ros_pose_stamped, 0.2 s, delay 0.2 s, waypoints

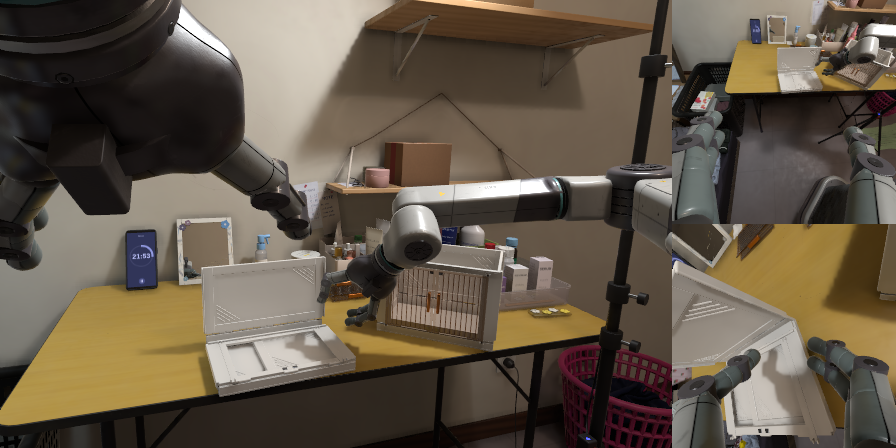R 666 -457 85, 67 -15 -72, -70 -44 -56, 50, tips 0 -34 145, 12 33 146, -12 33 146. L 503 105 364, 49 -64 -59, -79 -62 2, 126, tips 0 75 145, 12 -74 147, -12 -74 147. Camera 304 286 418, 44 -88 -20, -89 -45 2
right_pose: {position: {x: 0.6663, y: -0.4568, z: 0.0846}, orientation: {x: -0.773, y: 0.514, z: -0.347, w: 0.132}}
right_gripper: {position: 0.0503}
right_thumb: {thumb_x: 0.0000, thumb_y: -0.0343, thumb_z: 0.1455}
right_index: {index_x: 0.0115, index_y: 0.0330, index_z: 0.1465}
right_middle: {middle_x: -0.0115, middle_y: 0.0330, middle_z: 0.1465}
left_pose: {position: {x: 0.5031, y: 0.1053, z: 0.3640}, orientation: {x: 0.803, y: -0.386, z: 0.404, w: 0.207}}
left_gripper: {position: 0.1261}
left_thumb: {thumb_x: 0.0000, thumb_y: 0.0752, thumb_z: 0.1454}
left_index: {index_x: 0.0115, index_y: -0.0741, index_z: 0.1465}
left_middle: {middle_x: -0.0115, middle_y: -0.0741, middle_z: 0.1465}

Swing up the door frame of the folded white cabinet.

right_pose: {position: {x: 0.6939, y: -0.4726, z: 0.0423}, orientation: {x: -0.767, y: 0.520, z: -0.351, w: 0.135}}
right_gripper: {position: 0.0500}
right_thumb: {thumb_x: 0.0000, thumb_y: -0.0346, thumb_z: 0.1454}
right_index: {index_x: 0.0115, index_y: 0.0327, index_z: 0.1469}
right_middle: {middle_x: -0.0115, middle_y: 0.0327, middle_z: 0.1469}
left_pose: {position: {x: 0.5027, y: 0.1056, z: 0.3642}, orientation: {x: 0.803, y: -0.387, z: 0.405, w: 0.207}}
